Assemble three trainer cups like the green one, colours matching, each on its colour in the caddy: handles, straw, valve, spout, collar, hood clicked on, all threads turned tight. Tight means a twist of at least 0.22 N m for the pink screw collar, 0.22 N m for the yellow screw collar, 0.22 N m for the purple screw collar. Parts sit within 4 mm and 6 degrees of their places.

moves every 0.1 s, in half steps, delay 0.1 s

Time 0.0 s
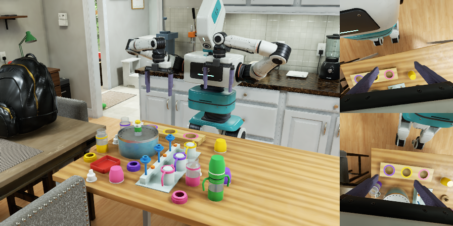C519 R484627671500600500586500449128e446572735 L562619665500600500586500449128e629566633

hold
R500494500 L500494500
R500480500e500482500 L500480500e500482500
R500464500e500464500 L500464500e500464500
R500456500e500456500 L500456500e500456500
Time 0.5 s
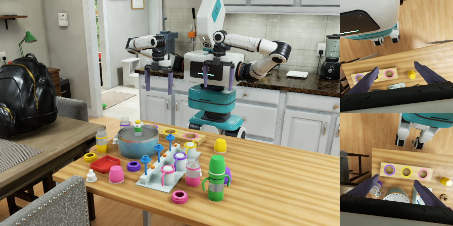C519 R484622671500600500586500449128e446568735 L562615665500600500586500449128e629562633

R500458500e500458500 L500458500e500458500
R500464500e500462500 L500464500e500460500
R500478500e498474501 L500478500e499474498
Le499490498
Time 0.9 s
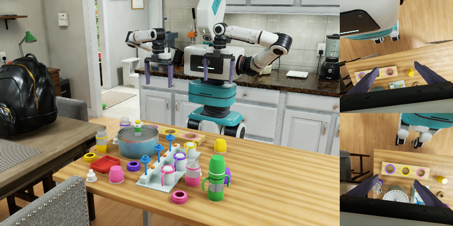C519 R484614671500600500586500449128e446560735 L562607665500600500586500449128e629554633

hold
hold
hold
hold
B499500503
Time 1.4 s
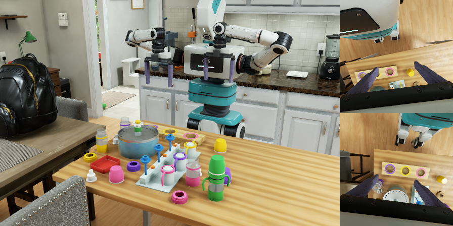C519 R484614671500600500586500449128e446560735 L562607665500600500586500449128e629554633

L500500500 B497500511
B494500523
L503500501 B490500536
R504500500 B487499547
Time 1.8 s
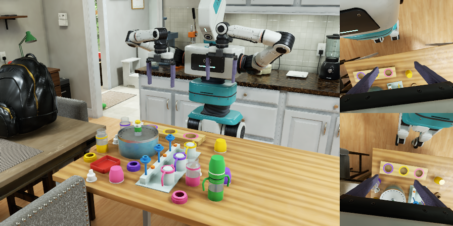C519 R490614668500600500589500455128e448560729 L569607667500600500589500455128e637554640

B484499556
B482499563
B481499569
R502498499 L503500501 B480499573
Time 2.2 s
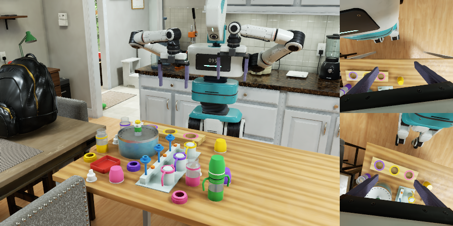C519 R509614661500600500596500473128e456560712 L586607675500600500596500473128e659554661

B479499575
R500500500 B479498575
B480498572
B481499568
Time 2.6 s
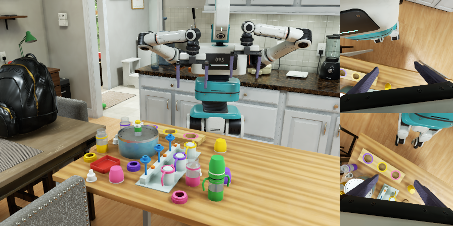C519 R533614658500600500600500496128e469560695 L605607689500600500600500496128e678554692

B483499562
B486499553
B488499543
R497500499 L497500497 B491500533
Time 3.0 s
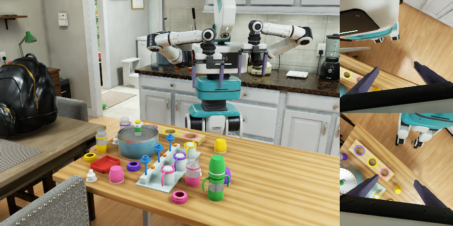C519 R549614659500600500599500511128e479560687 L615607701500600500599500511128e687554713

R497500499 B494500521
R497500499 B498500509
B507500502
B519500502
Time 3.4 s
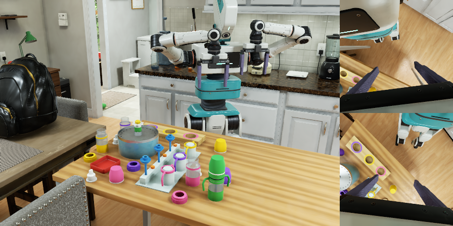C519 R554614659500600500599500516128e484560682 L618607704500600500599500517128e690554722

B533500505
B544501508
B553501510
B558500511
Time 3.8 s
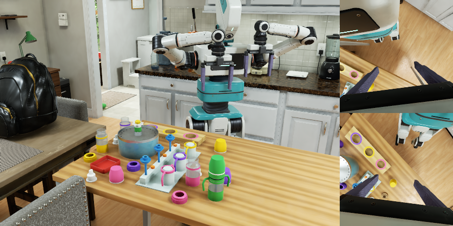C519 R560614640500600500598500518128e489560662 L623607687500600500598500519128e694554707

B559500511
B556501510
B549501509
B539500508
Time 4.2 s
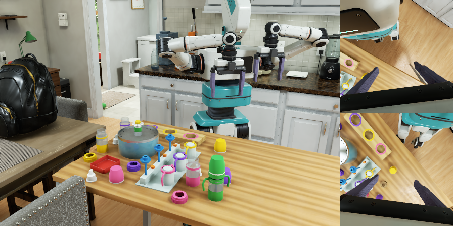C519 R568615615500600500598500522128e497560635 L630607663500600500598500522128e700554686

B527500505
B514500502
hold
hold
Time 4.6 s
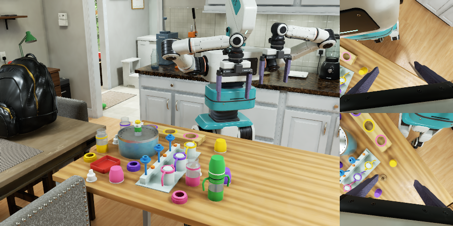C519 R571615607500600500597500523128e500560627 L632607656500600500597500523128e702554679

hold
hold
hold
hold
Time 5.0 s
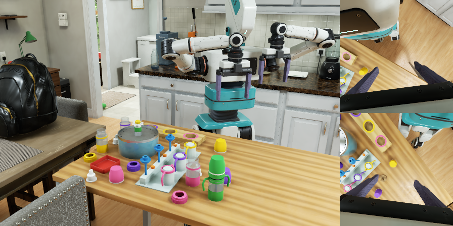C519 R571614608500600500597500523128e500560627 L632607657500600500597500523128e702554680

hold
R490502487498502501460
R479504470497506499460
R464510448496510500460
R449520428493514499500
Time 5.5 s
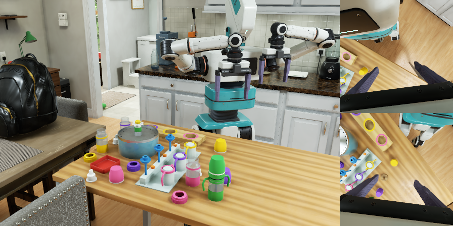C519 R569615604500600499598500521128e498561627 L632607657500600500597500523128e702554680

R439530414491518499500
R437536409489520500471
R437540409489520500500e476522505
R437544409489518500500e480520504
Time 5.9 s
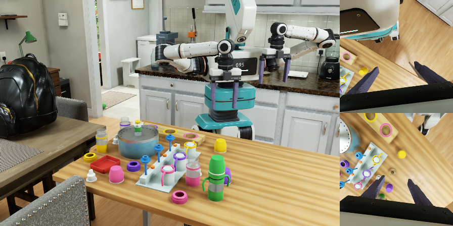C519 R555622584500600493600500506078e491568628 L632607657500600500597500523128e702554680

R438546411487518501500
R439550413487520501500
R441552412487520501500
R441554412487520501500
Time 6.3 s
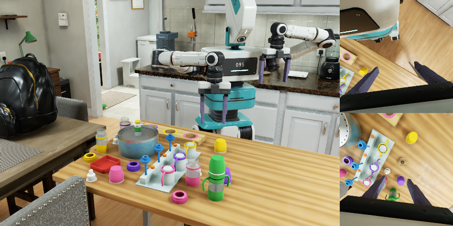C519 R542631567499599486600500493078e489572628 L632607657500600500597500523128e702554680

R441554414488520503500
R443554417490518502500
R451550427490516502500
R459542441492514501500
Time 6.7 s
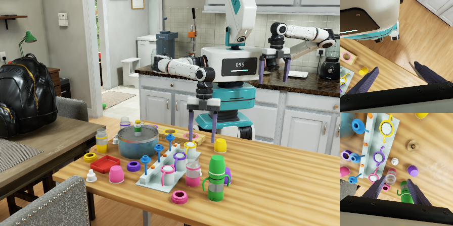C519 R527645546495598479597500477078e492580624 L632607657500600500597500523128e702554680

R473528459494508502500
R485516474494504502500
R495506487
hold
